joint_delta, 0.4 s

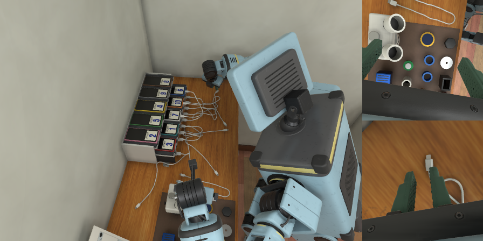R joints 111 47 -79 86 67 -108 133, 572 -381 50, -4 -36 -93, -99 12 -1, 21. L joints 148 87 -76 125 129 -99 -26, 335 335 278, 11 -40 -91, -97 -25 0, 110. Torso joints 339. Base. Camera 181 655 1125, 33 -53 -78, -88 -47 -5

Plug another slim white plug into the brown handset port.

R545436420389564463499500 L501500501500500500501500 B500500500
